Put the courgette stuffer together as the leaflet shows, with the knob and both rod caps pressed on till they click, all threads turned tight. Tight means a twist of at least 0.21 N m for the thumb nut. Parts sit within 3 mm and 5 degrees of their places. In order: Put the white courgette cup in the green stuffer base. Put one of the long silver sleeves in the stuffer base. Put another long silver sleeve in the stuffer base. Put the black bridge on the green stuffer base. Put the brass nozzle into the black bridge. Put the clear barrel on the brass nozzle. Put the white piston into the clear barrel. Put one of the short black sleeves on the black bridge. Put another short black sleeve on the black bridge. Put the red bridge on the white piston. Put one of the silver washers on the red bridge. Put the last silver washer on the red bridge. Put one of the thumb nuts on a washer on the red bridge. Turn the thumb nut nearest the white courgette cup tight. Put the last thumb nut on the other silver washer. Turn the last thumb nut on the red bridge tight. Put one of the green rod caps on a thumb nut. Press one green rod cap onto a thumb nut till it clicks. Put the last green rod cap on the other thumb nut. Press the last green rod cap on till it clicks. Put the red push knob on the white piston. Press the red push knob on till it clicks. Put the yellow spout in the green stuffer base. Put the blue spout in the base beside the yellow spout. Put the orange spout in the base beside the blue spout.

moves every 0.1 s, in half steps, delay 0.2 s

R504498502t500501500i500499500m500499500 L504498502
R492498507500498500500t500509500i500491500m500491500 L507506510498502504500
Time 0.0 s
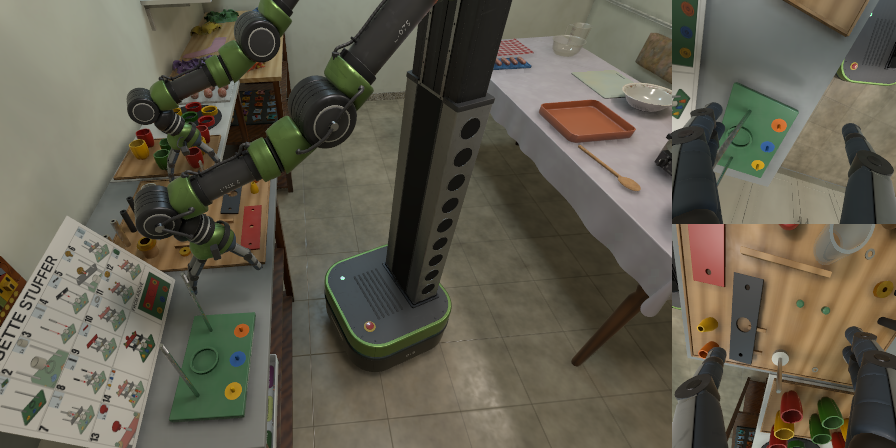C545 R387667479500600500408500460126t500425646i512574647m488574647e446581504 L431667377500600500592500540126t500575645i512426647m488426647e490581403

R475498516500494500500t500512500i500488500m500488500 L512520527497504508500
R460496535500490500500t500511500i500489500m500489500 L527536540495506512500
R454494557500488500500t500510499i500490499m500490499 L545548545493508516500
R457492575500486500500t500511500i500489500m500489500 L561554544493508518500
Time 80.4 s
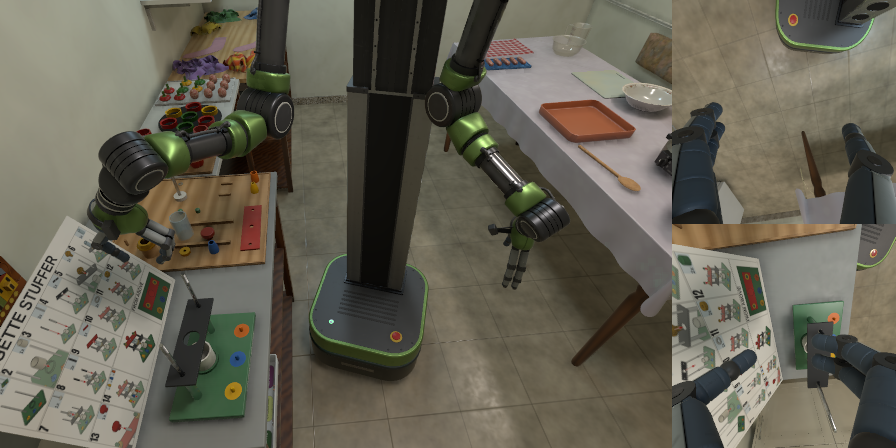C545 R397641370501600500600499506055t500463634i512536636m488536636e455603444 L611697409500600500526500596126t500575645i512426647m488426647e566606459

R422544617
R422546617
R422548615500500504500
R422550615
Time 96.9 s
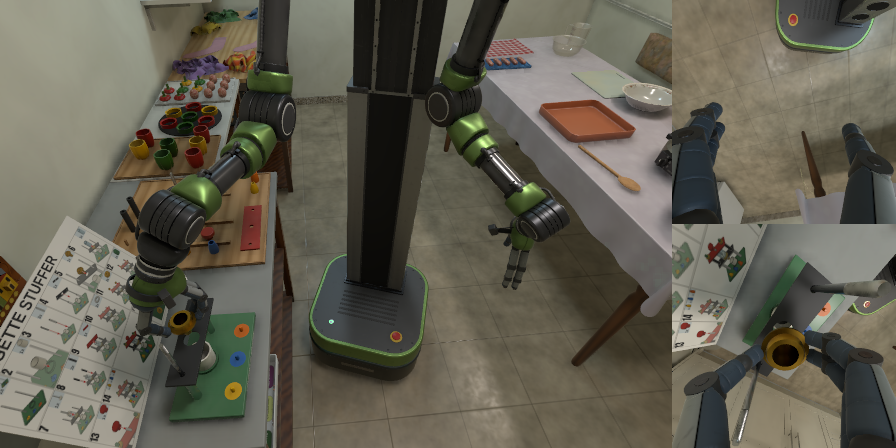C545 R420656342501600502573497569043t500470645i512529646m488530647e458600435 L611698409500600500526500596126t500575645i512426647m488426647e566606459

R500512500
R500524500
R500530502498500498500
R500528502
R500524502
R500518502
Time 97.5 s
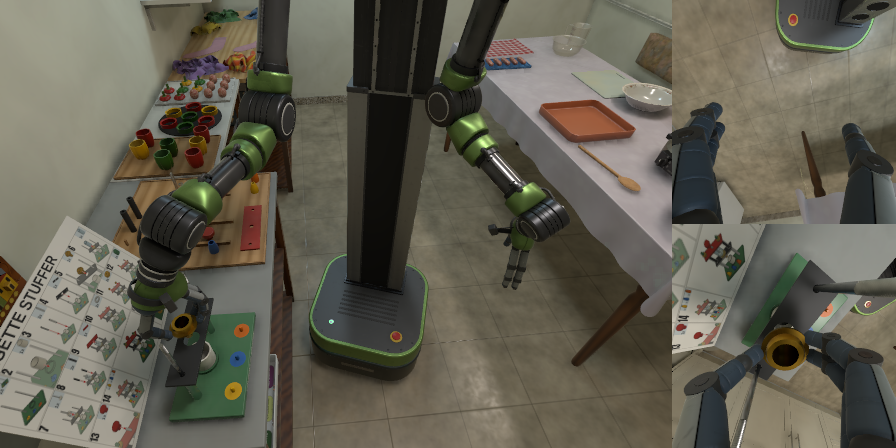C545 R420659342502600502573497569043t500470645i512529646m488530647e458600435 L611698409500600500526500596126t500575645i512426647m488426647e566606459

R500510502
hold
hold
hold
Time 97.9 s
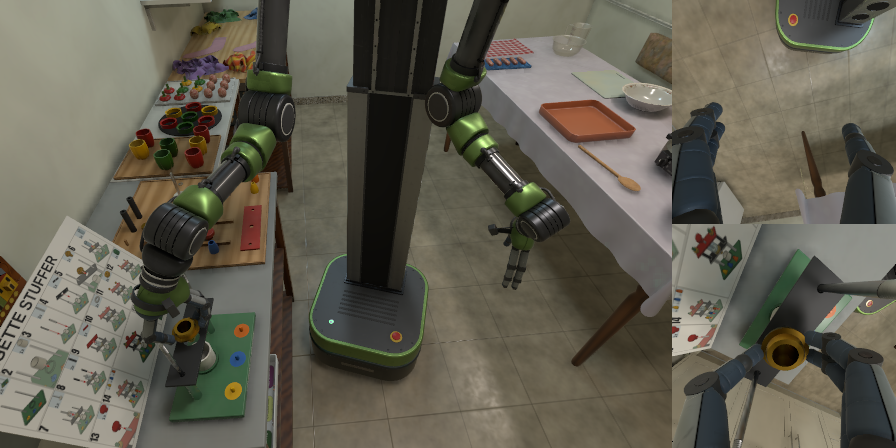C545 R420663342502600502572497569043t500470645i512529646m488530647e458600435 L611698409500600500526500596126t500575645i512426647m488426647e566606459

R500510502
R500520504
R500526504t500519495i500484496m500482495
R498526502
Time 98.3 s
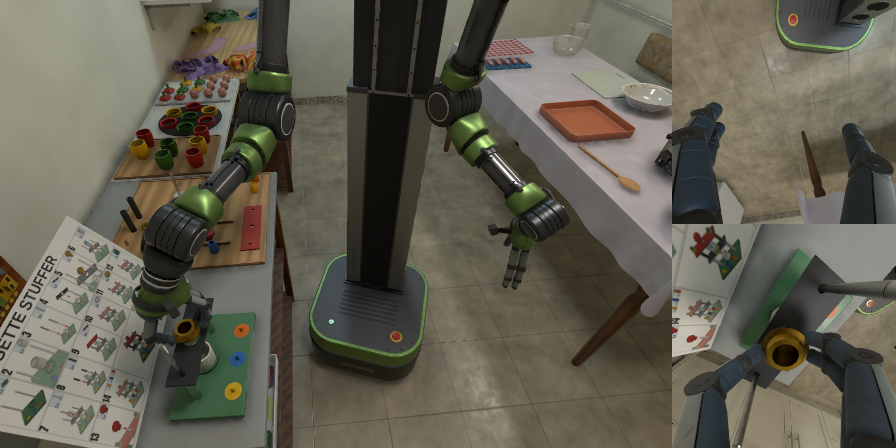C545 R420664342502600502573497569043t500470645i512529646m488530647e458600435 L611698409500600500526500596126t500575645i512426647m488426647e566606459

R498522502
R500516502
R500510502
hold
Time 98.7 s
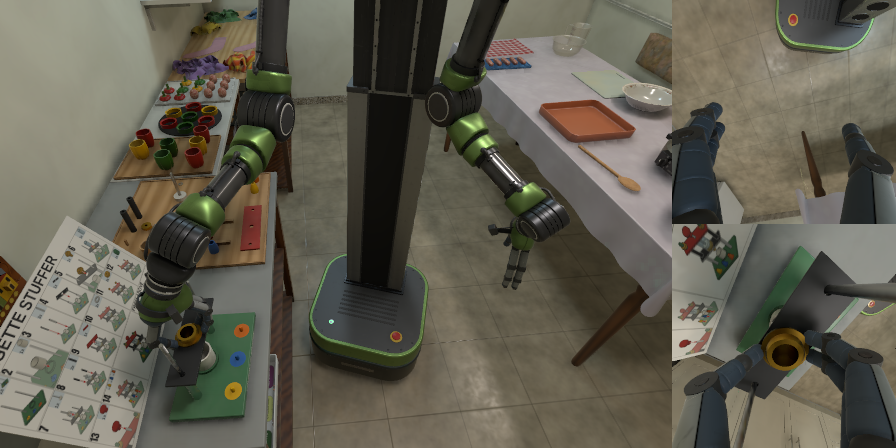C545 R419668342502600502572497569043t500470645i512529646m488530647e458600434 L611698409500600500526500596126t500575645i512426647m488426647e566606459

hold
hold
Rt500514497i500488497m500487497
Rt500505499i500496499m500495499
Rt500499500i500501500m500501500
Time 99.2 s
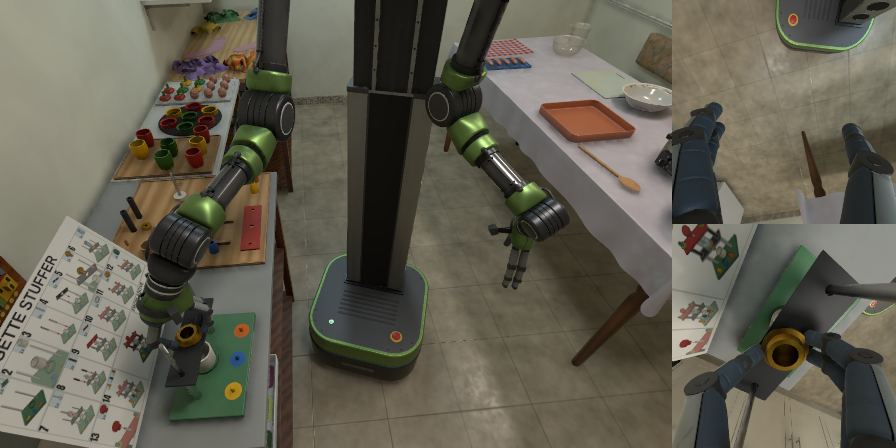C545 R419668342502600501573498569043t500470645i512529646m488531647e458600434 L611698409500600500526500596126t500575645i512426647m488426647e566606459

Rt500498500i500502500m500502500
Rt500496500i500503500m500503500
Rt500495500i500504500m500504500
Rt500492501i500506500m500505500
Rt500491501i500506500m500505500
Rt500492501i500506500m500503500
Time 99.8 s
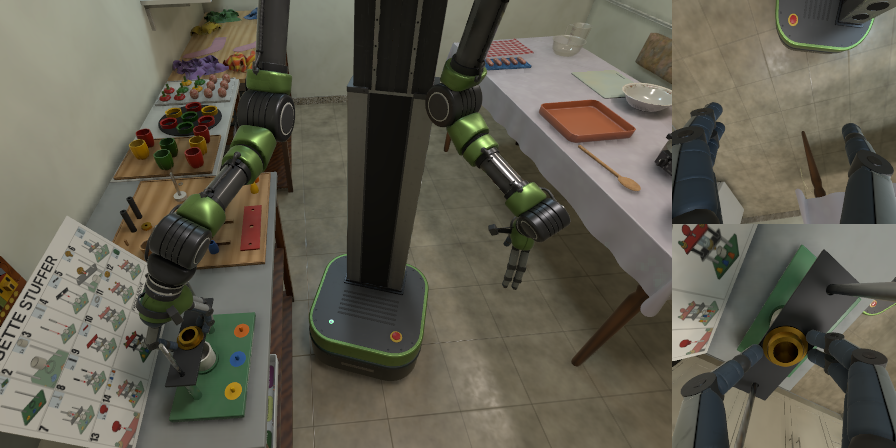C545 R419668342502600501572498569049t500467644i512533646m488534646e458600434 L611698409500600500526500596126t500575645i512426647m488426647e566606459

Rt500496501m500501500
Rt500501500i500504501m500499500
Ri500504501
Ri500502501
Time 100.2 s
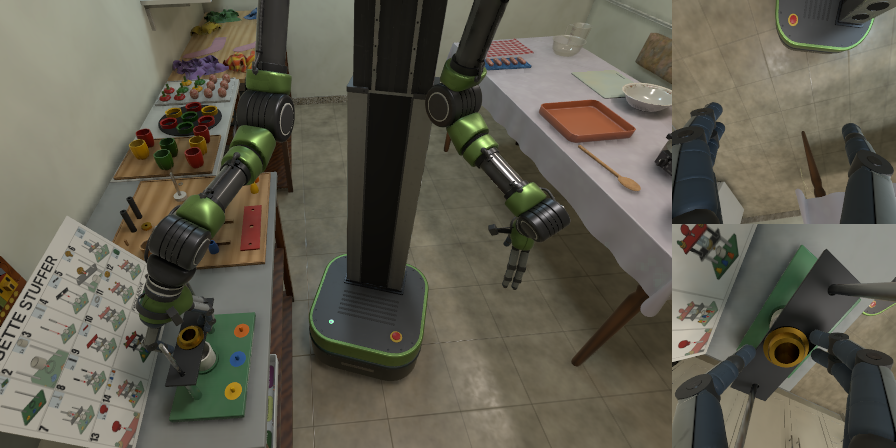C545 R419669342502600502572497569060t500460646i512536646m488538646e458600434 L611698409500600500526500596126t500575645i512426647m488426647e566606459

Rt500507499i500496500m500495499
Rt500511499i500492500m500491499
Rt500509499i500494500m500493499
Rt500504500i500494500m500495500
R502492504t500502500i500497500m500499500
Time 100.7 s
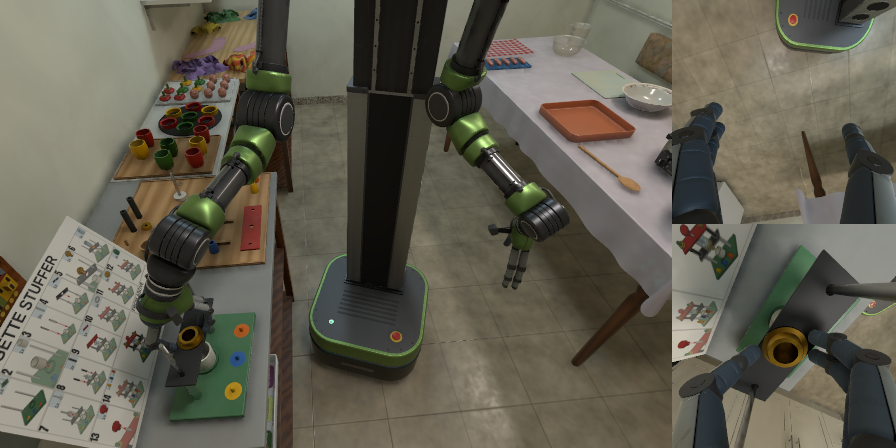C545 R419669342502600502573497569050t500466645i512533646m488533646e457600434 L611698409500600500526500596126t500575645i512426647m488426647e566606459

R504474504t500498500i500501500m500503500
R503456514500506500500t500494501i500508501m500508501
R506442534500518502500t500493501i500510501m500509501
R506446563500532502500t500494500
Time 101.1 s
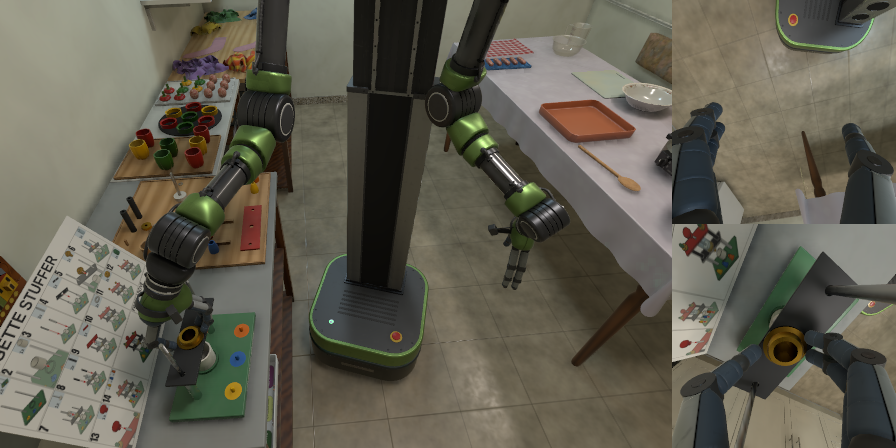C545 R419666342502600502573497568051t500465645i512533646m488533646e458600435 L611698409500600500526500596126t500575645i512426647m488426647e566606459

R504456586500540500500
R501470604500546500500i500501500
R497480612502548500500
R493486614502548500500
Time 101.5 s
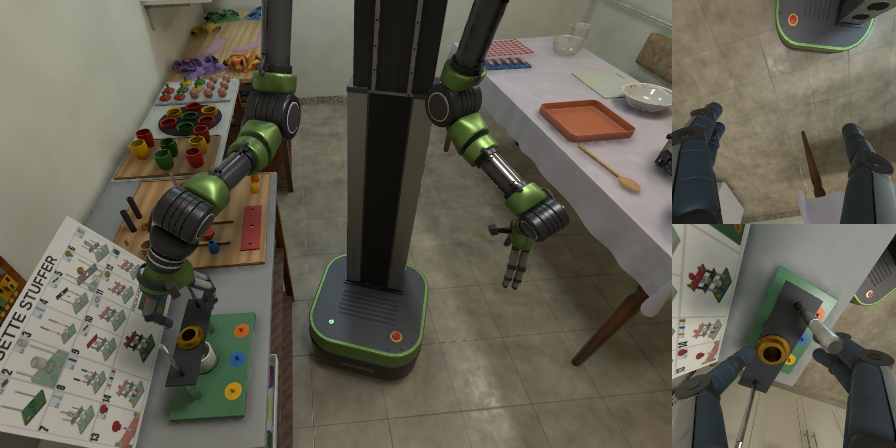C545 R420659352502600501583498555064t500459645i512540647m488540647e460603442 L611698409500600500526500596126t500575645i512426647m488426647e566606459

R489490614502548502500
R485494613502548502500
R479498615502548502500
R475500615502548500500
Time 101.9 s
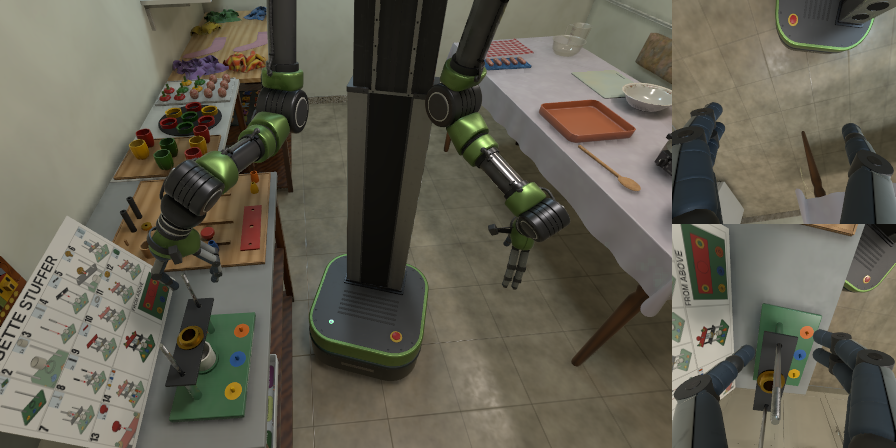C545 R419657370502600501595498531064t500459645i512540647m488540647e464606454 L611697409500600500526500596126t500575645i512426647m488426647e566606459

R471500612500548500500
R467502610500548500500
R463502610502548502500
R459504608502548502500
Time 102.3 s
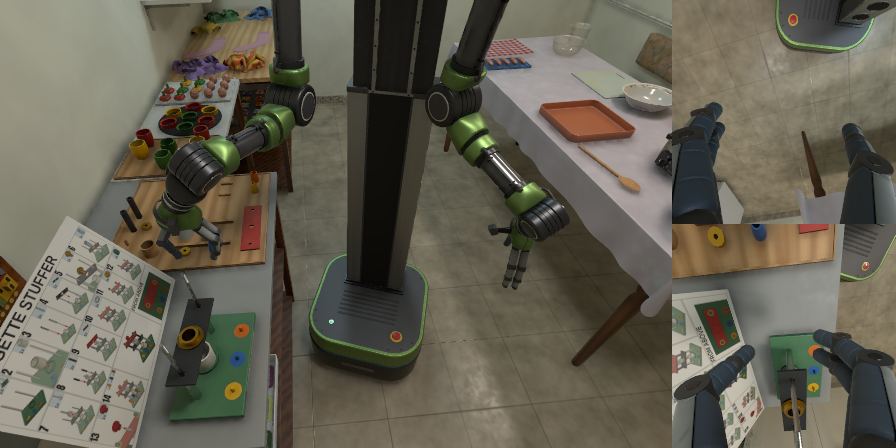C545 R414657388502600500600498504064t500459645i512540647m488540647e467608465 L611697409500600500526500596126t500575645i512426647m488426647e566606459

R455506607502548502500
R453508605502548502500
R449508603502548500500
R445510601502548502500
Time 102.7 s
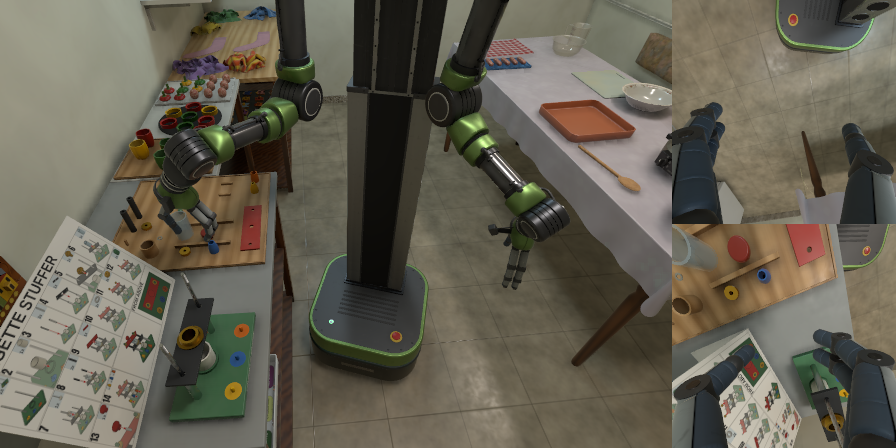C545 R407657405501600500597499477064t500459645i512540647m488540647e471608473 L611697409500600500526500596126t500575645i512426647m488426647e566606459

R440512598500548502500
R438516596500548502500
R434518592502550502500
R430520588502548502500
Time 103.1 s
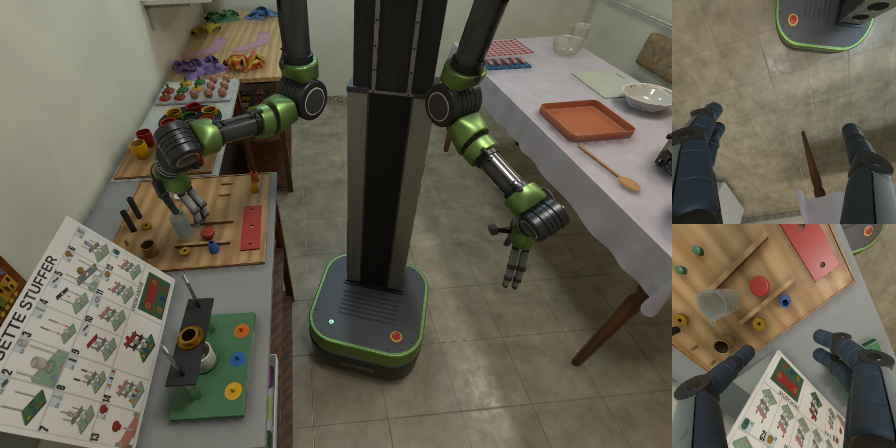C545 R398659421501600499588499452064t500459645i512540647m488540647e473608475 L611697409500600500526500596126t500575645i512426647m488426647e566606459

R428524584502548502500
R429530576502546502500
R436538566502544500500
R451542549500536502500
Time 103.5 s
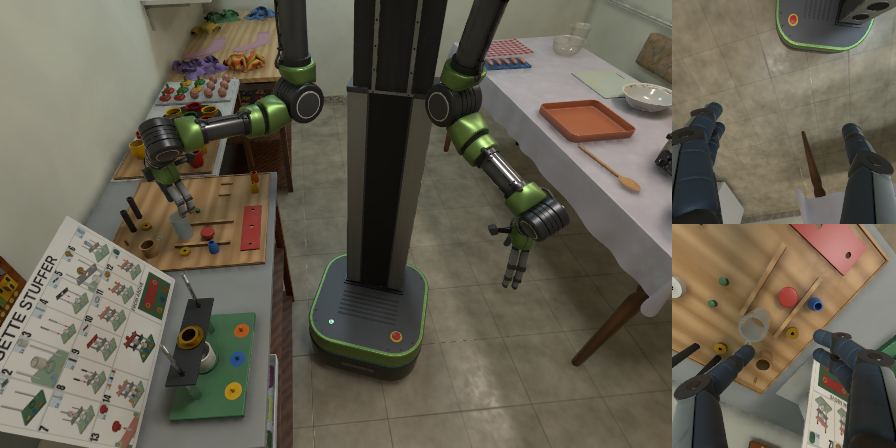C545 R387663435500600500571499430064t500459645i512540647m488540647e471608472 L611697409500600500526500596126t500575645i512426647m488426647e566606459

R470544530500524502500
R487536515
R496522506
R500508502500502500500
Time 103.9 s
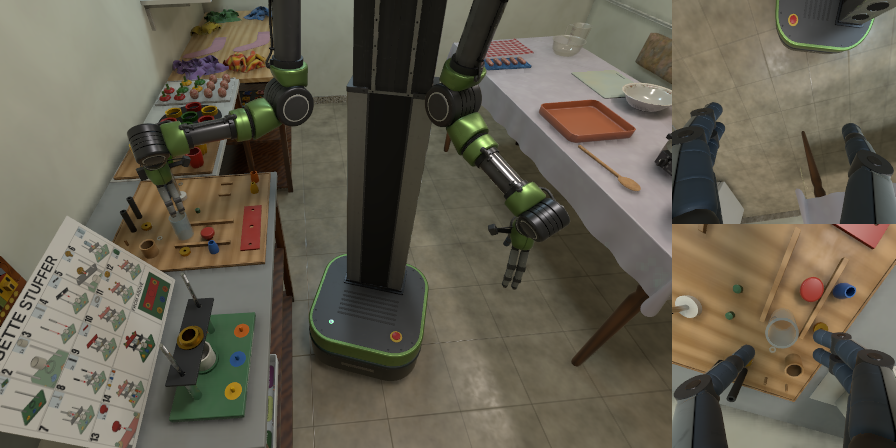C545 R379670443500600500557500418064t500459645i512540647m488540647e466608469 L611697409500600500526500596126t500575645i512426647m488426647e566606459

hold
hold
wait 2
R502500500
hold
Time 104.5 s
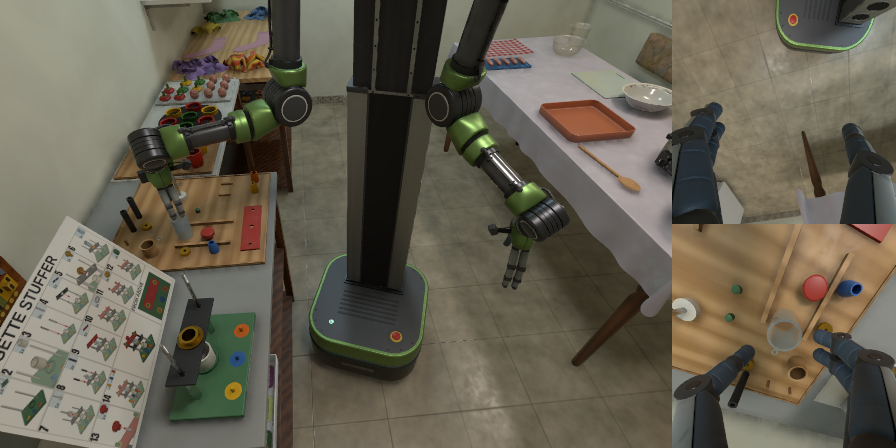C545 R379672443500600500555500417064t500459645i512540647m488540647e465608468 L611697409500600500526500596126t500575645i512426647m488426647e566606459

hold
R502514500
R502530500
R500546500
R500552500
R500548502
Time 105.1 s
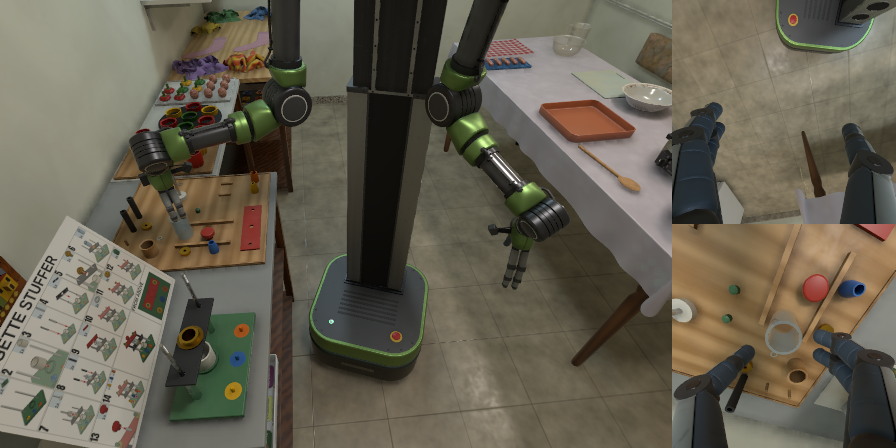C545 R379675443500600500556500417064t500459645i512540647m488540647e465608468 L611697409500600500526500596126t500575645i512426647m488426647e566606459

R502540502
R502524502
hold
hold
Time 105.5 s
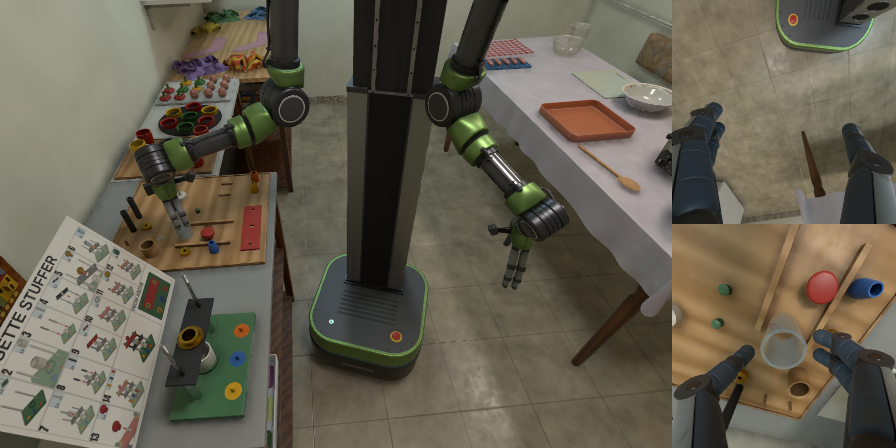C545 R379683443500600500555500417064t500459645i512540647m488540647e463608468 L611697409500600500526500596126t500575645i512426647m488426647e566606459

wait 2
Rt500505500i500495500m500495500
hold
Rt500505500i500495500m500495500
Rt500505500i500495500m500495500
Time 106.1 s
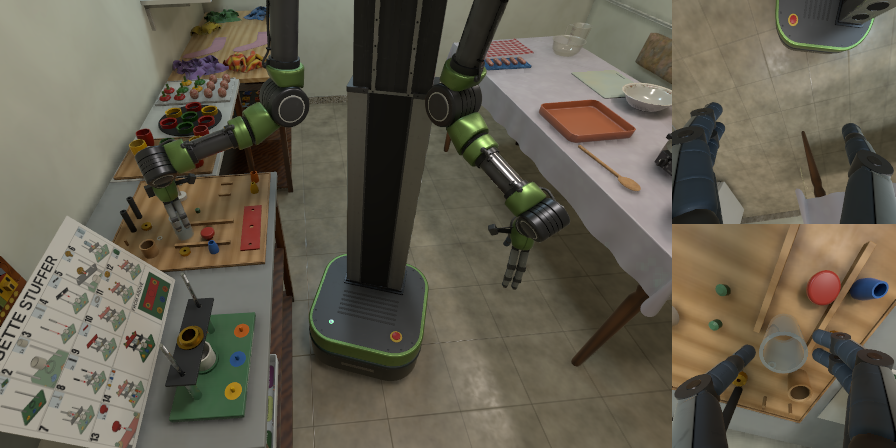C545 R379683443500600500555500417058t500462645i512537647m488537647e463608468 L611697409500600500526500596126t500575645i512426647m488426647e566606459

Rt500505500i500495500m500495500
Rt500505500i500495500m500495500
Rt500505500i500494500m500495500
Rt500505500i500494500m500494500
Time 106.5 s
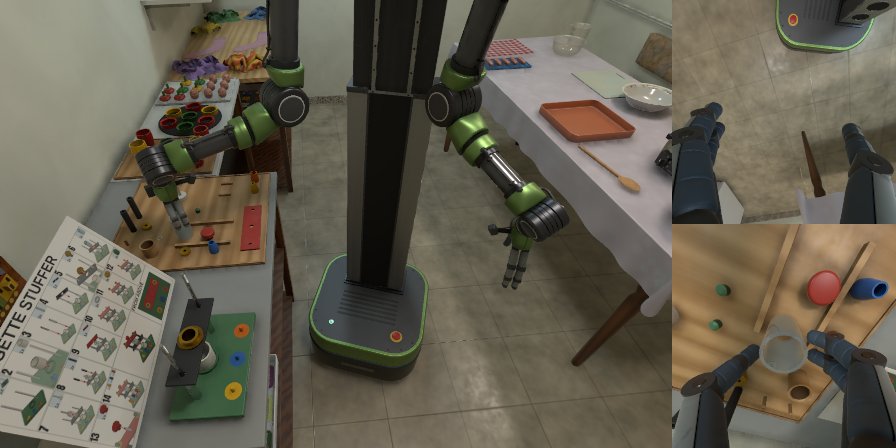C545 R379683443500600500555500417049t500466645i512532647m488532647e463608468 L611697409500600500526500596126t500575645i512426647m488426647e566606459

Rt500501500i500499500m500499500
Rt500505499i500496499m500497499
Rt500509498i500493498m500494498
Rt500512497i500491498m500491498
hold
Ri500491498m500491498
hold
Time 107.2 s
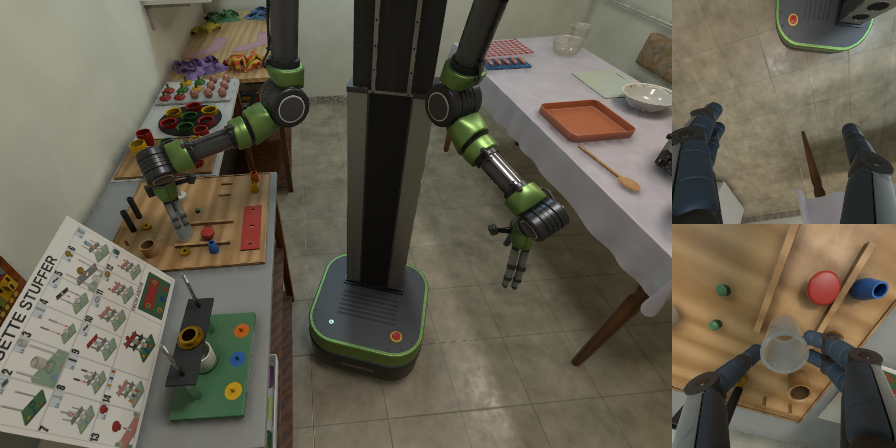C545 R379684443500600500555500417043t500469645i512529647m488529647e463608468 L611697409500600500526500596126t500575645i512426647m488426647e566606459

hold
R500480500
R500460494500496500500
R498440472500486500500
R497428446500478500500
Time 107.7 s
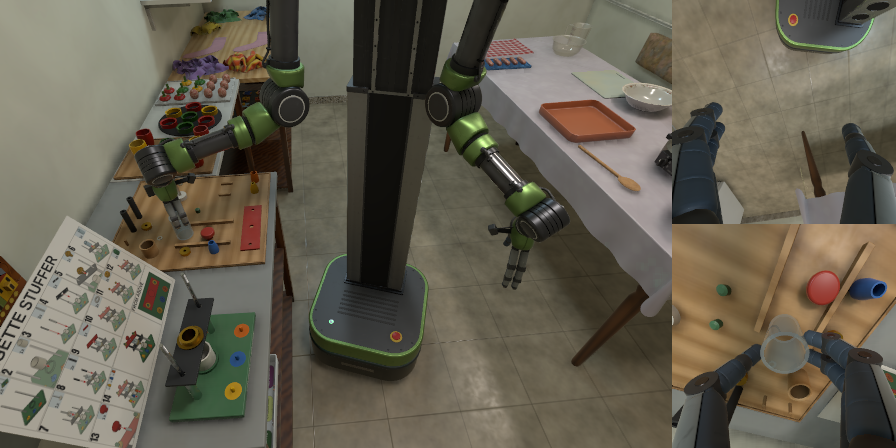C545 R379682443500600500556500417042t500470645i512529647m488529647e463608468 L611697409500600500526500596126t500575645i512426647m488426647e566606459

R497424418500470500500
R501424398500466500500
R505428386500462500500
R512432381500462500500
